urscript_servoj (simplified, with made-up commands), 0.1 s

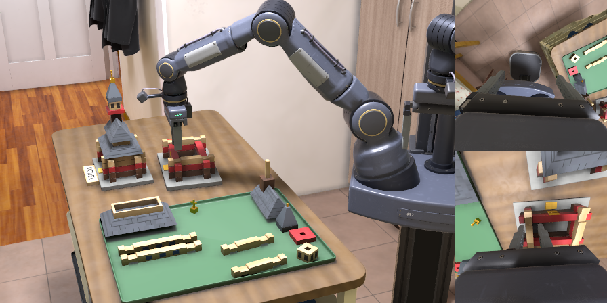R joints 74 26 -24 73 13 63 -36, 60 -718 123, 0 0 -100, -88 -47 0, 28. L joints -48 30 -1 80 -13 86 50, 373 -58 319, 0 0 -100, 0 -100 0, 110. Torso joints 578. Base. Camera 1584 -169 838, -88 -23 -42, -25 97 -1
right: servoj([1.2997, 0.4512, -0.4173, 1.2684, 0.2254, 1.1082, -0.6337])
right: rq_move(190)
left: servoj([-0.8451, 0.5242, -0.0200, 1.3887, -0.2253, 1.4934, 0.8735])
left: rq_move(0)
set_torso([0.578])
set_base([0.000, 0.000, 0.0000])

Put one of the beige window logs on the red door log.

right: servoj([1.1689, 0.4347, -0.4189, 1.3028, 0.1715, 1.0880, -0.5042])
set_base([0.000, 0.000, 0.0004])
